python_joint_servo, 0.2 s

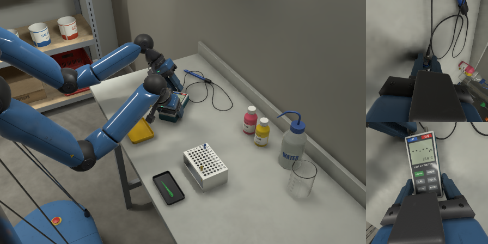R joints -11 23 98 15 -95 -27, 620 -51 22, 37 34 -87, 68 -74 0, 74. L joints -7 33 80 22 -85 53, 699 56 28, 39 -42 -82, 55 -61 57, 22. Torso joints 590. Camera 188 -1046 912, 33 68 -66, 89 -46 -3
right.servo_j([-0.191, 0.399, 1.713, 0.268, -1.655, -0.468])
right.gripper.move(0.074)
left.servo_j([-0.124, 0.580, 1.395, 0.377, -1.490, 0.930])
left.gripper.move(0.022)
torso.move(0.590)

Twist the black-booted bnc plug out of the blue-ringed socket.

right.servo_j([-0.191, 0.399, 1.715, 0.268, -1.655, -0.467])
right.gripper.move(0.064)
left.servo_j([-0.129, 0.584, 1.369, 0.376, -1.468, 0.926])
